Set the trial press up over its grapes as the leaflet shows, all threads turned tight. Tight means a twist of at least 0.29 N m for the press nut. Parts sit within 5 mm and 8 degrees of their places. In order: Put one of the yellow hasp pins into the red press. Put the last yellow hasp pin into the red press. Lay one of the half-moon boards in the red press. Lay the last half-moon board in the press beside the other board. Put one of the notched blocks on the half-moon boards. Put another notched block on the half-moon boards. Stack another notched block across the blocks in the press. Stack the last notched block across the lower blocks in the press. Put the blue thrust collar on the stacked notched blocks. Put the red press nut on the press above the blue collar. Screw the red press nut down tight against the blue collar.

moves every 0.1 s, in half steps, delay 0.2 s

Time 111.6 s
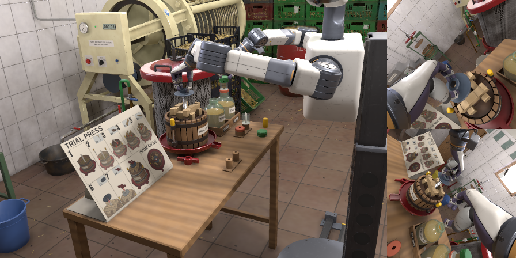C522 R530610672468594512408472472032t515523625i524570625m507570625r490540566l478539559e635581721 L482615646493599507571510431029t515476624i524432625m507433625r490457556l478459551e512561543

hold
hold
L500508500502500501500
L500518500504500501500
L500528500504500501500
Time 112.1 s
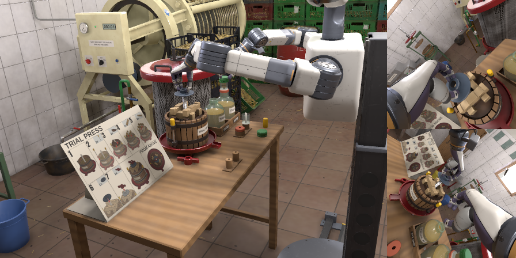C522 R530610672468594512408472472032t515523625i524570625m507570625r490540566l478539559e635581721 L482615646493599507571510431029t515476624i524432625m507433625r490457556l478459551e512561543

L501532498
L501540498
L500544500e497518503
L502538501e498512506
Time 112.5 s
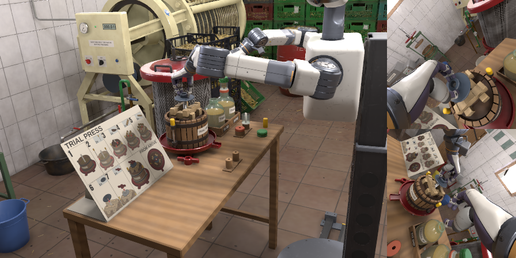C522 R530610672468594512408472472032t515523625i524570625m507570625r490540566l478539559e635581721 L482621646492599509571512431029t515476624i524432625m507433625r490457556l478459551e511564542

L502526501t502485497i498508498m500506498
L502512501t501495499i499503499m500502499
L501504498t500501500i500499500m500499500
Lt500503500i500497500m500497500
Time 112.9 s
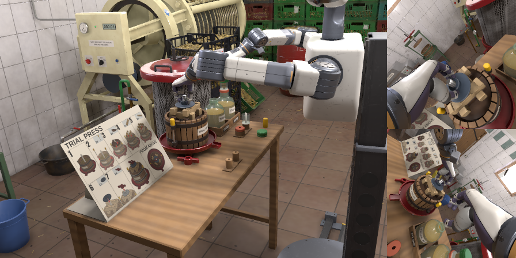C522 R530610672468594512408472472032t515523625i524570625m507570625r490540566l478539559e635581721 L482628646492599509571512431029t515477624i524432625m507433625r490457556l478459551e510567543

Lt500505500i500495500m500495500
Lt500510500i500490500m500489500r500502504l500500503
Lt500511500i500493500m500491500l500501503
Lt500510500m500495500r500502507l501502506
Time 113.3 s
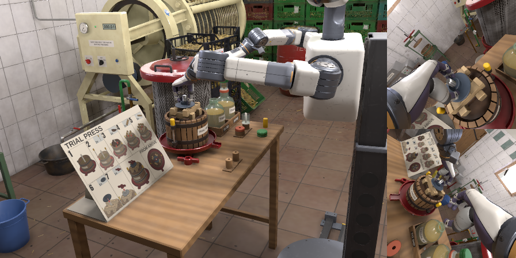C522 R530610672468594512408472472032t515523625i524570625m507570625r490540566l478539559e635581721 L482628646492599509571512431036t515479624i524427626m507428626r490457556l478459551e510568543

Lt500507500r500500504
Lr500500504l500500503
Lr500500502l500500502
Lr500500502
